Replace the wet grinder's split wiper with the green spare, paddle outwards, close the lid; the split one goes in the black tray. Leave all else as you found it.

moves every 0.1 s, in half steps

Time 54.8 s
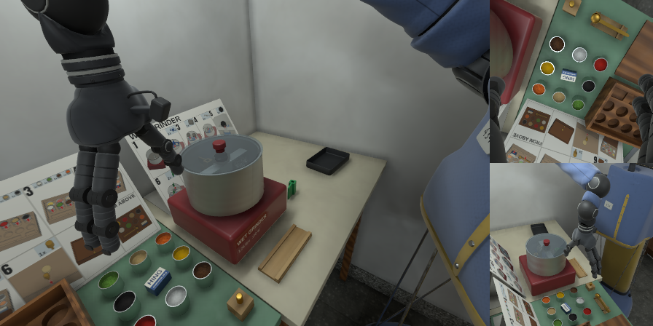C531 R455558326501600500469500405152t500408677i515590678m485590678e518447412

R501498497t500501500i500499500m500499500
R501480497t500509500i500491500m500491500e513480489
R501454497t500512500i500488500m500488500e532450478
R503436496t500511499i500489499m500489499e534448479
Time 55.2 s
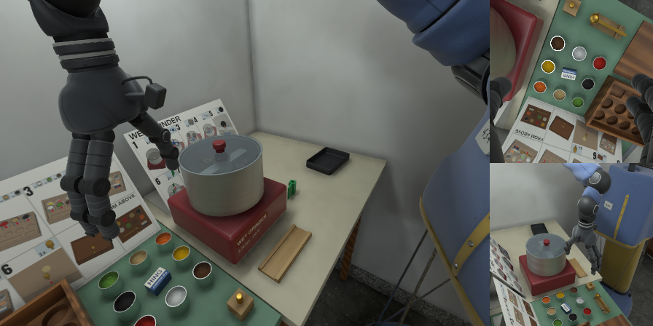C531 R455552326501600500469500405139t500418677i515580679m485580679e521442410

R505434496t500508499i500490499m500490499
R503456496t500507500i500489500m500489500
R499480498t500506500i500488500m500488500
Rt500506500i500488500m500488500
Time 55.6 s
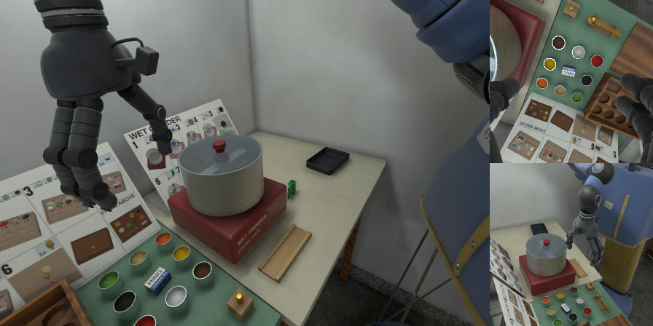C531 R455544326501600500469500405117t500427677i515566678m485566678e526436408

Rt500507500i500488500m500488500
Rt500508500i500488500m500488500
Rt500508500i500488500m500488500
Rt500509500i500488500m500488500
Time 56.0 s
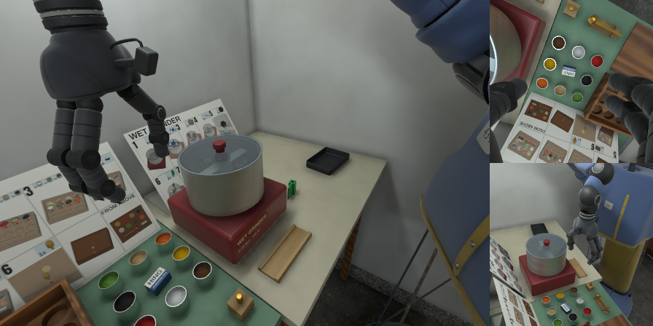C531 R455544326501600500469500405096t500435677i515554678m485554678e526436408

R505496496t500509500i500488500m500488500
R504496494t500510500i500488500m500488500
Rt500510500i500488500m500488500
Rt500510500i500495500m500495500
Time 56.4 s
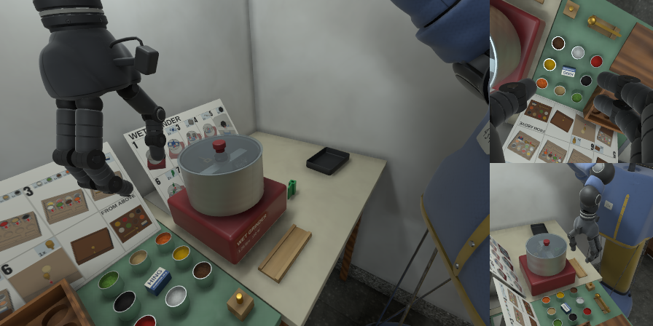C531 R455544326501600500469500405067t500448677i515538678m485538678e526436408

Rt500512500i500495500m500495500
Rt500512500
Rt500503500i500499500m500499500
Rt500506499i500493499m500493499
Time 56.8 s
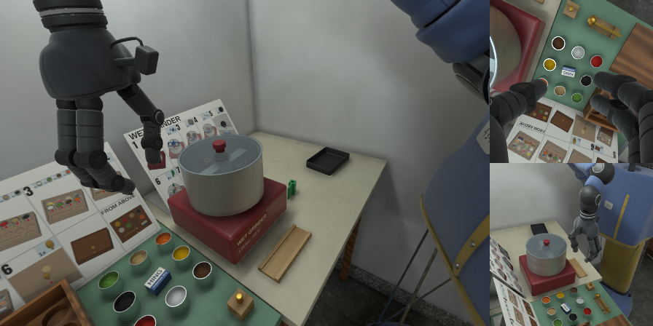C531 R455544326501600500469500405054t500458677i515535678m485535678e526436408

Rt500504500i500499500m500499500
Rt500506499i500496499m500496499 B500504497
Rt500513497i500493498m500493498 B500511491
Rt500501500i500502500m500502500 B501519485
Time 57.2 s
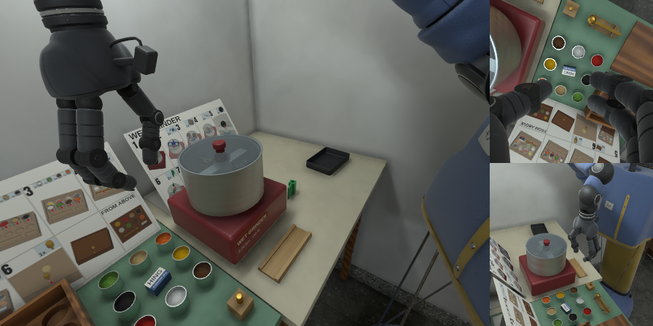C531 R455544326501600500467500406038t500469675i515529677m485529677e526436407

Ri500504501m500504501 B501527479
B502535472
B502543465
B503549461
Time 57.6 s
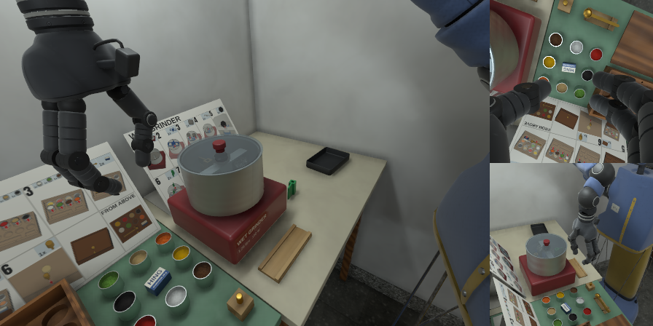C531 R451544326501600500459500409047t500464676i515534678m485534678e529436401

B504556456
B504560452
B504565448
B505568446
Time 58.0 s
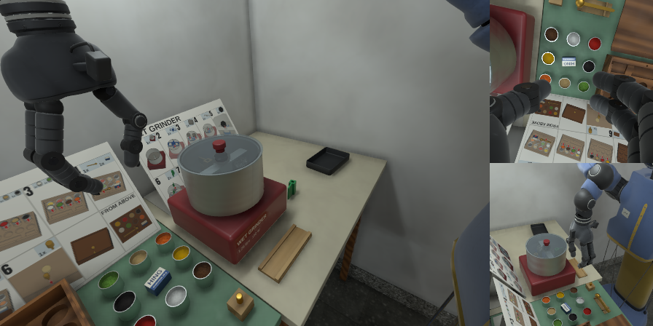C531 R444544327501600500446500416048t500464676i515534678m485534678e532436390

B505571444
B505571444
R501498499 B505571444
B505570444
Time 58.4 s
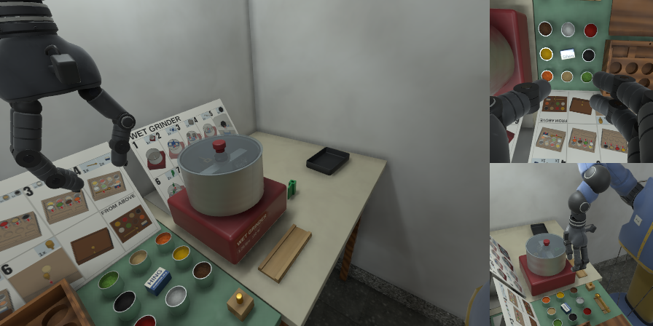C531 R437544329501600500432500426048t500464676i515534678m485534678e535436377

B505569445
B505565448
B504560452
B503556456
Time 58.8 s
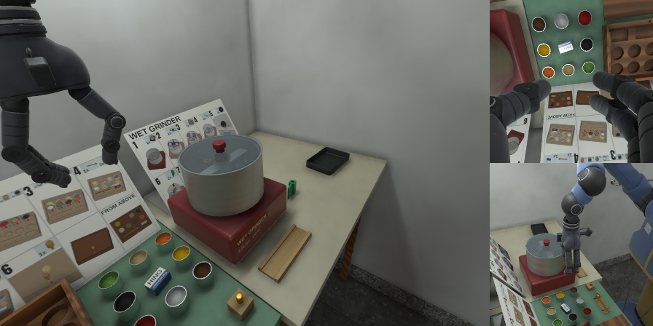C531 R431544332501600500422500437048t500464676i515534678m485534678e536436365

B503550461
B503543466
B502536471
B501529477
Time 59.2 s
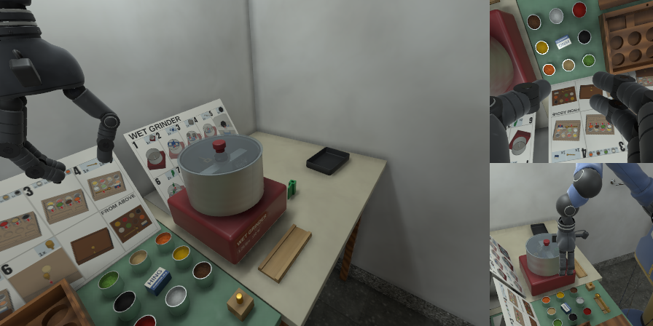C531 R427544334501600500416500445048t500464676i515534678m485534678e534436356

B501520484
B500512491
hold
hold
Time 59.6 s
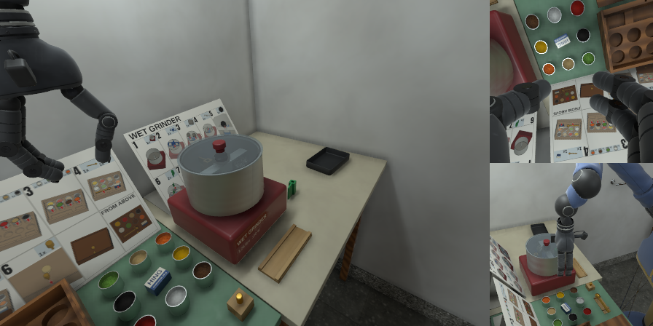C531 R427544335501600500415500447048t500464676i515534678m485534678e534436353

hold
hold
hold
R512498508500498500500
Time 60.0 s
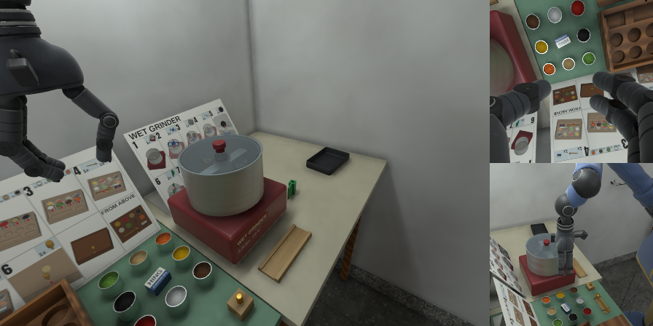C531 R427544335501600500415500447048t500464676i515534678m485534678e534436353

R529498524500496500500
R554498546500492500500
R571498561500488500500e568496529
R582498572502486501500e582494528
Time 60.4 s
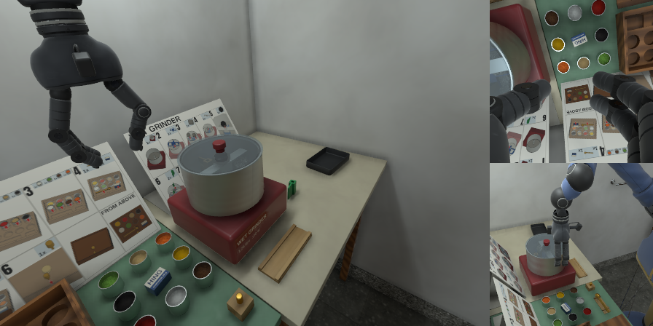C531 R440544346500600499419500441048t500464676i515534678m485534678e545436358

R585496574502482501500e586496528
R585498574501480498500e583500524
R584498575501482498500e582500522
R586498576501482498500e584500518
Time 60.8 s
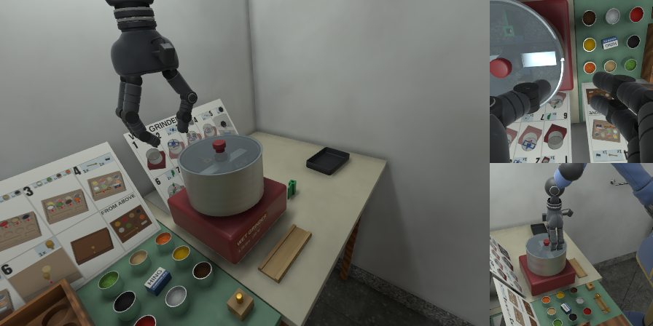C531 R459544363500600500428499431048t500464676i515534678m485534678e565435364

R585496574503482499500e579500514
R581498569503484499500e573504513
R571498561501488498500e563506511
R550498545501492498500e543506506
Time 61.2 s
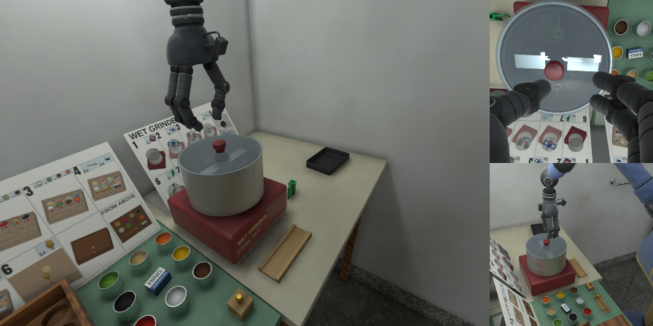C531 R475544378499600499436499423048t500464676i515534678m485534678e582435366

R530498527e524504504
R513496510e510502502
hold
R499498497
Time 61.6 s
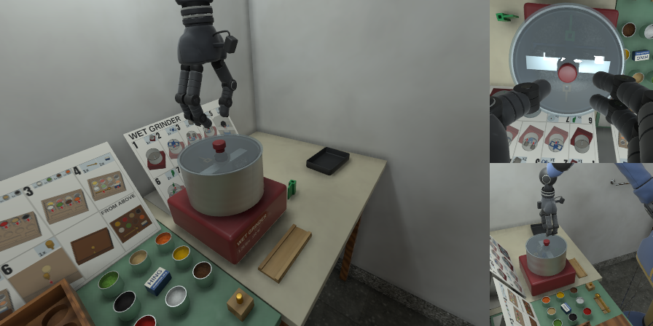C531 R478544381500600500437500423048t500464676i515534678m485534678e586435367

hold
hold
hold
R500518500500498500500
R501540503
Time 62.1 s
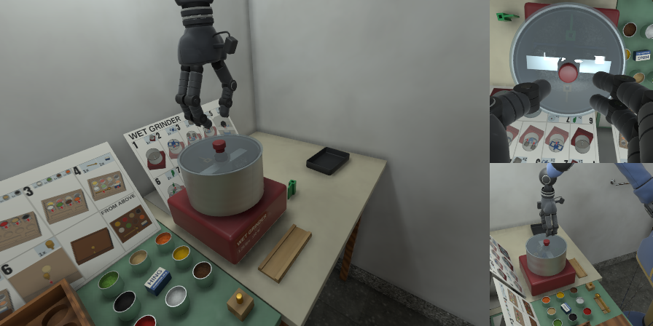C531 R478546381500600500437500422048t500464676i515534678m485534678e585436367

R504556506
R502556505e496528523
R501546503
R499534497
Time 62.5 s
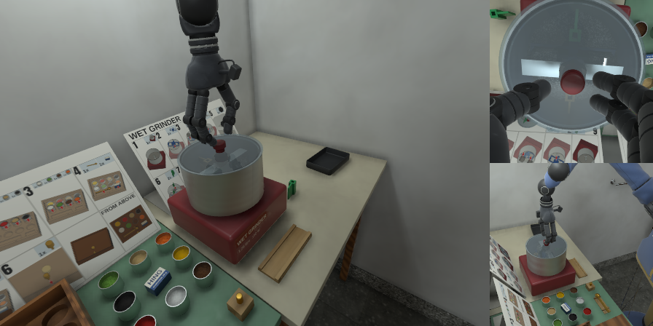C531 R479557383500600499437500422048t500464676i515534678m485534678e584442372

R499528497
R500526496t500504500i500496500m500496500
R499514497t500511500i500488500m500488500
R499502497t500511500i500488500m500488500
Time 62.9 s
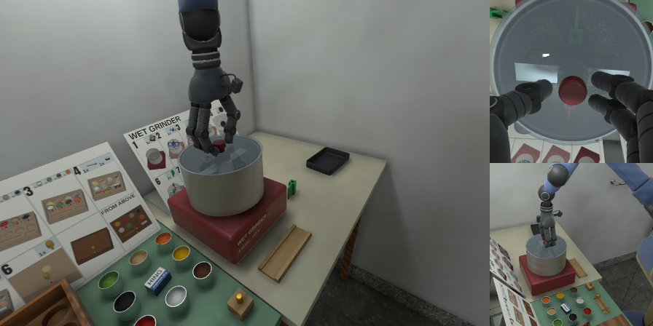C531 R479564383500600500437500422040t500468676i515530678m485530678e583445374

Rt500511500i500489500m500489500
Rt500503499i500498499m500498499
Rt500507498i500495498m500495498
Rt500512496i500491497m500492497
Rt500513496i500490497m500491497
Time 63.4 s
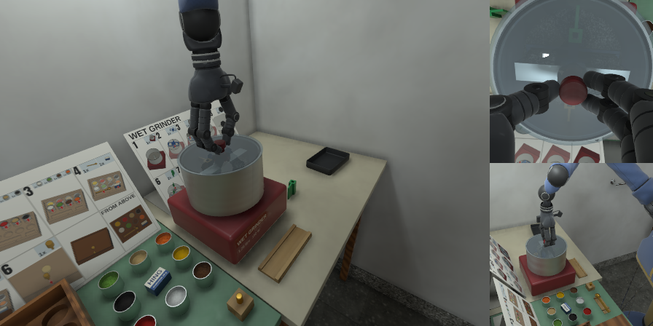C531 R479564383500600500437500422023t500476676i515523678m485522678e583445374

Ri500490497m500490497
Rt500512496i500489497
Rm500490497
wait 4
R499496497
hold
R499496497
hold
R499496497
R499492497
R499478497502500501500
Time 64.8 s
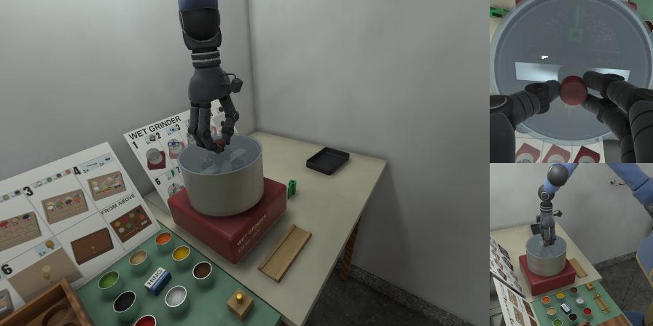C531 R479563383500600500437500422023t500477676i515522678m485522677e583445374

R500462500
R509448515e514480484
R519446535e520480485
R536458567e527492494
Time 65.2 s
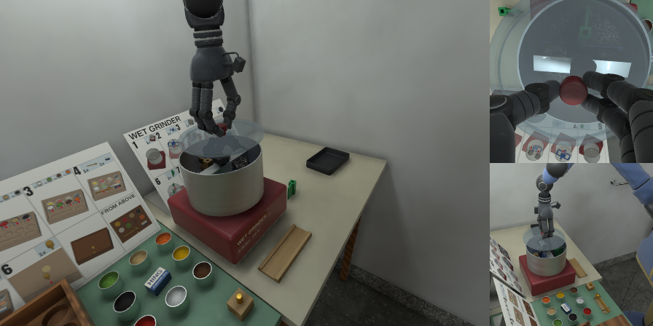C531 R481553388499600500438500422023t500477676i515522678m485522677e587440371

R549474595e531504503
R555486611e528510506
R556492613e523512508
R557496611e515514511
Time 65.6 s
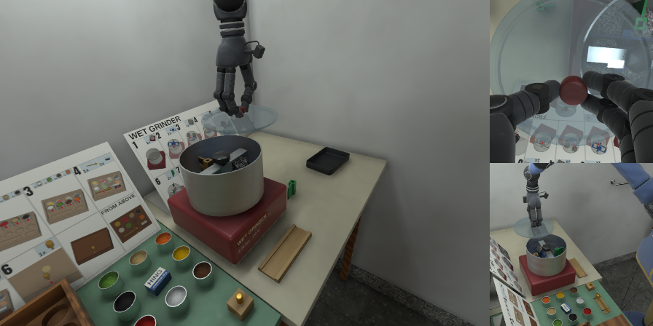C531 R493551413499600499437499422023t500477676i515522678m485522677e594442371

R554498608e508516512
R554506608e502520514
R554516608e498526519
R553536605
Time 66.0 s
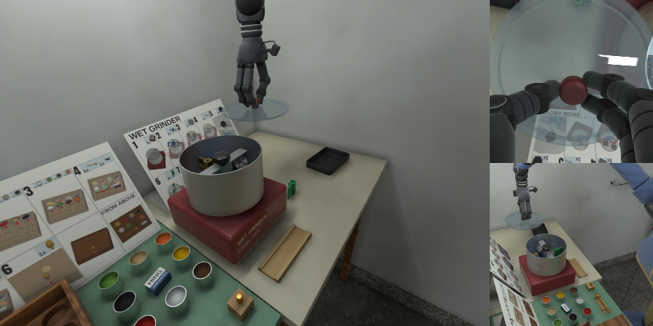C531 R505554437499600499437499422023t500477676i515522678m485522677e596445374

R550554597e500564544
R545574586e500576548
R539588575
R534598566
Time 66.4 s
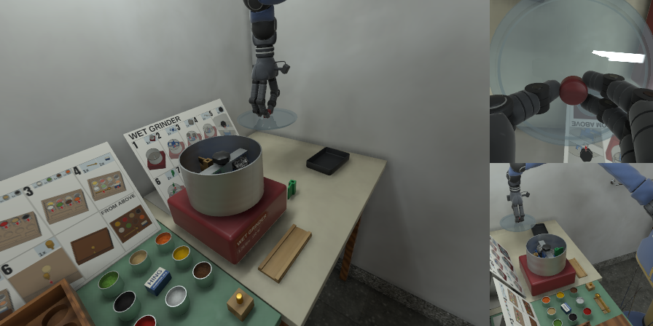C531 R515571455499600499437499422023t500477676i515522678m485522677e596458382

R529600561
R528600559e494588543
R530600560
R532604560503502499500
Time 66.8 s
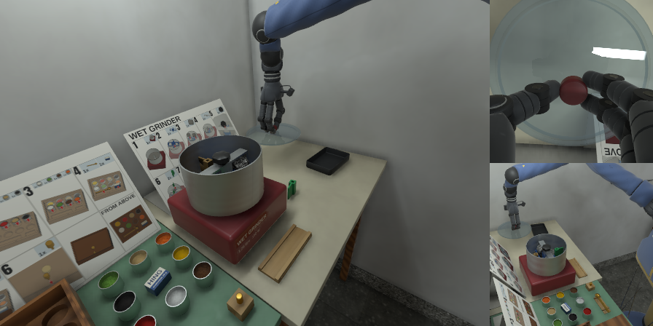C531 R521593469499600499437499422023t500477676i515522678m485522677e595474390

R530602560
R526596554e483596532
R524586548e492608532
R519568535e496596524
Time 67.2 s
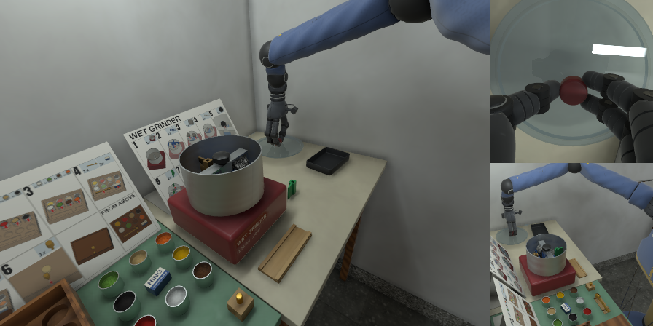C531 R528613481500600499437499423023t500477676i515522678m485522677e592493396

R510548518e495572515
R501530503e493548510
R499522497t500510496i500492497m500493498
R499512497t500504499i500497499m500497499
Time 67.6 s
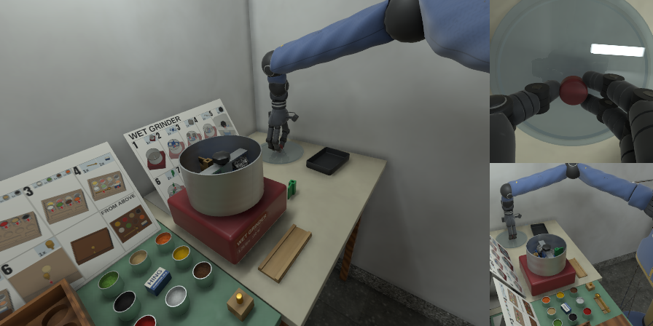C531 R528621483500600500437500422023t500476676i515522678m485522678e593502398

Rt500499500i500501500m500501500
Rt500498500i500502500m500502500
Rt500497500i500503500m500503500
Rt500496500i500504500m500504500
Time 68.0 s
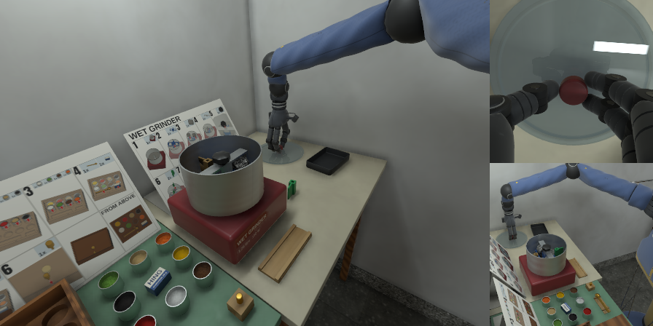C531 R528621483500600500437500422029t500474676i515525678m485525678e593502399

Rt500493500i500508500m500508500
Ri500506500m500506500
hold
hold
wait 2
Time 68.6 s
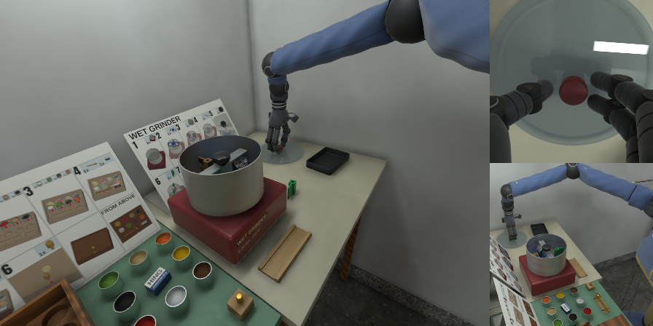C531 R528621483500600500437500422042t500467676i515531678m485531678e593503399

R498476495
R497454492t500503500i500497500m500497500
R488422479501500503500m500498500
R475402462503502503500m500498500
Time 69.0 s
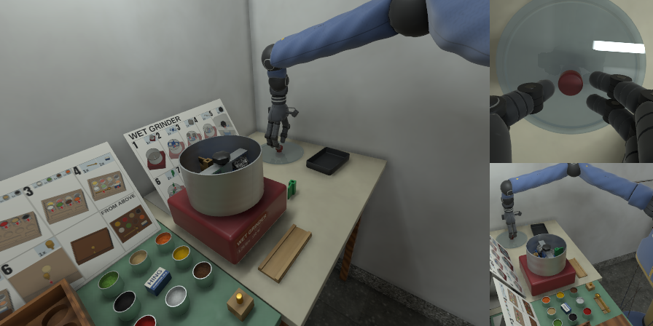C531 R528615482499600501437500423039t500468676i515530678m485530678e595498397

R468388450502502505500t500504499i500497499m500497499e522446486
R465386442501504507500t500500501i500499500m500499500e523446484
R463384442501504507500t500499500e525452483
R461384441501504507500i500501501e523454482
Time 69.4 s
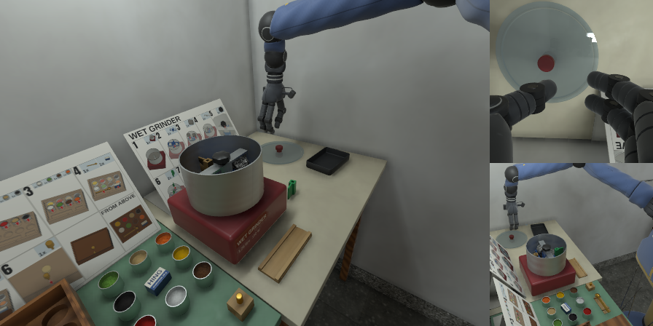C531 R520589470494600504435499424035t500471677i515528678m485528678e604485393

R460388438502504510500e523456482
R454392431502506510500e522454479
R450408421502506510500e518446475
R440422409504506511500e519454478
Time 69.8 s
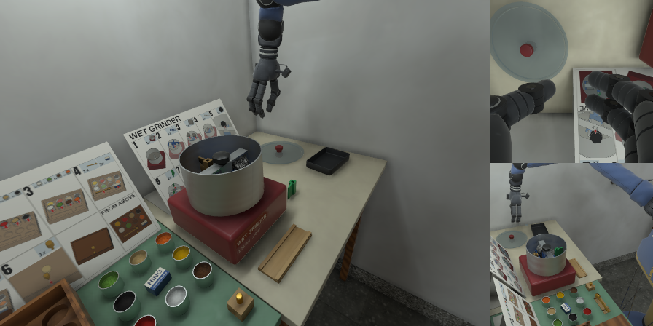C531 R510567456488599507432497427037t500470676i515529678m485528678e610473388

R433446400503506512500e519478487
R430466392503506512500e516494494
R429486391502504510500e507502499
R428494388502504510500e497504503
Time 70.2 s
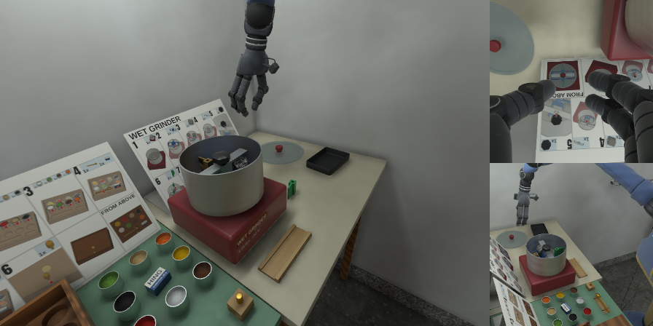C531 R496559435480597512429494430037t500470676i515529678m485528678e614469385

R424498387504504511500e489502504
R425498385504504511500e480500504
R425500385502504510500e469500506
R428502388501502507500e458498505
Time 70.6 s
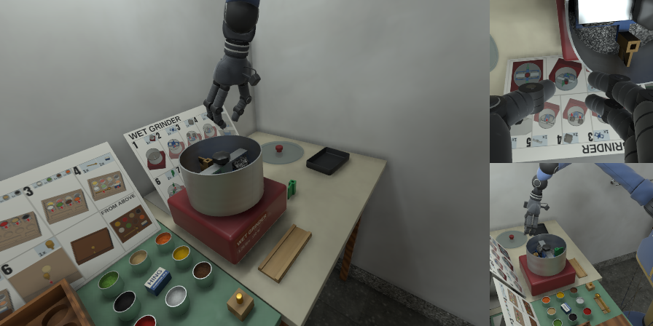C531 R480559411475595516427492432037t500470676i515529678m485528678e609467385

R431512394501502507500e451500506
R441520412501502507500e459504508
R463524442501502507500
R483524470
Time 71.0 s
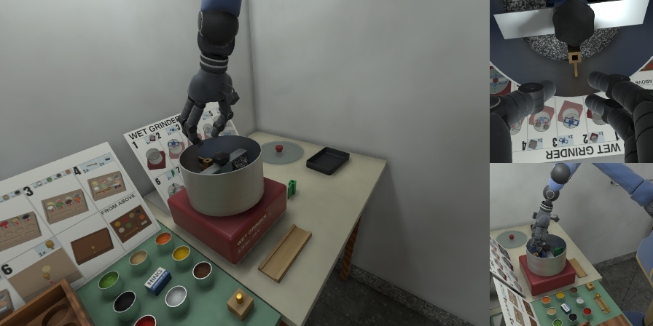C531 R468562394471594519426491433037t500470676i515529678m485528678e599466386

R496514489
R500504496499500502500
hold
hold
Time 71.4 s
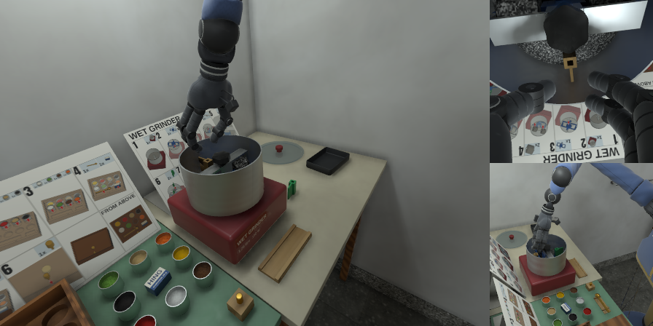C531 R468565392470594519426490433037t500470676i515529678m485528678e599468387

R497518497
R495542498
R496548498
R498542499e498524510
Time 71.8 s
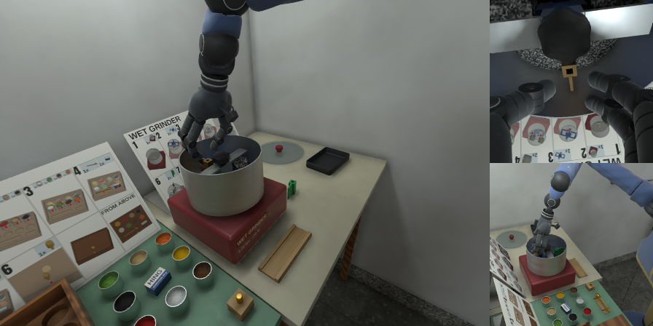C531 R467572392470594518426490433037t500470676i515529678m485528678e597472389

R499536497e500520509
R500532496
R500532496
R500530496t500504500i500495499m500497500
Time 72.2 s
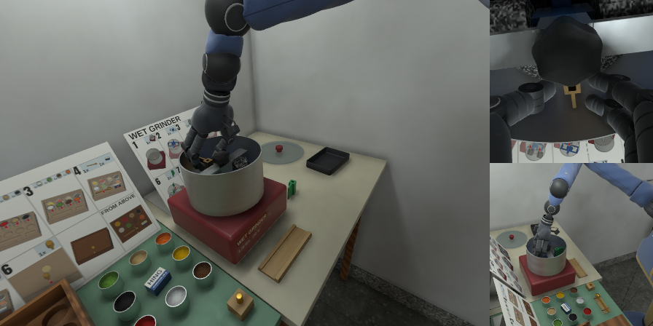C531 R467581392470594519426489433037t500470676i515529678m485528678e596476391

R499516497t500511500i500487499m500489500
Rt500511500m500489500
Rt500507500i500494500m500493500
Rt500503499i500498499
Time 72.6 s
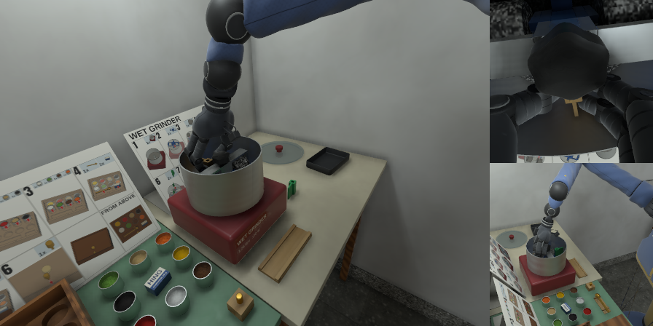C531 R467583392470594519426489433016t500480676i515518678m485519678e596477391

Rt500503499i500498499m500499499
Rt500503499i500496499m500498499
hold
hold
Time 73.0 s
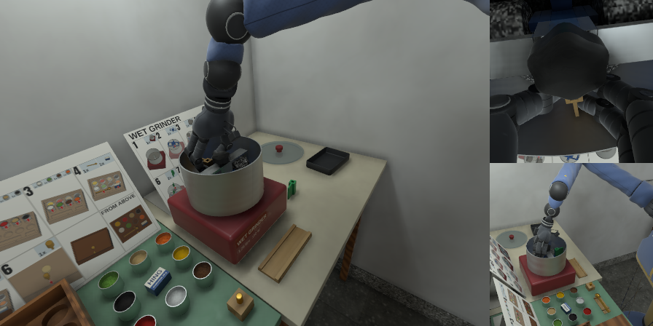C531 R467583392470594519426489433015t500481676i515518678m485518677e596477391

R500478496
R500458496
R499440497t500503499e512472488
R499426497e512464483
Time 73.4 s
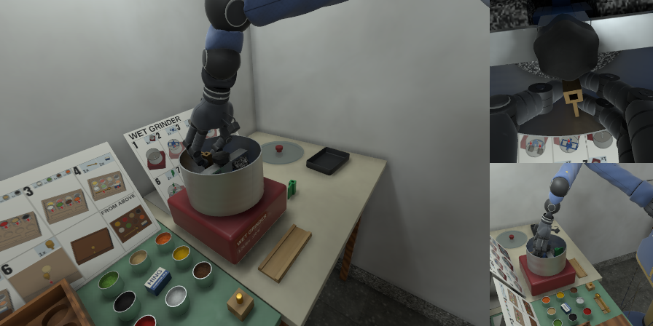C531 R467576392470593519426489433014t500481676i515517678m485518677e597473390

R501404498e515458481
R504388500500498500500e521454477
R517384506e533456475
R533400515500496500500e545470479
